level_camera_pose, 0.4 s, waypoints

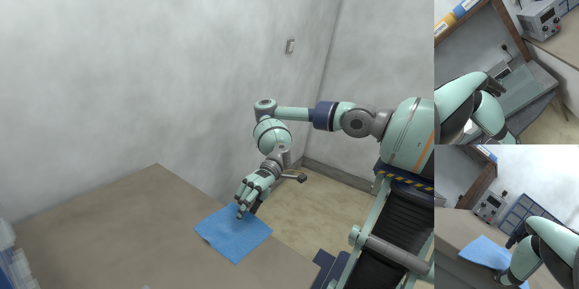R 94 455 472, -42 79 -45, -51 -61 -60, 29, tips 15 16 124, 15 77 125, 6 43 74, -10 40 66. L 442 315 194, 0 100 0, 67 0 74, 96, tips 15 12 123, 21 -106 124, 4 -106 125, -13 -107 122. Camera 1374, 2 46 89, 100 -4 0
R523614368458579455449439440029t500500500i500500500m500500500r500500500 L610579298500600500567500574096t500500500i500500500m500500500r500500500

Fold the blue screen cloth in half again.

R524615368461582458447442438020t500506500i500492500
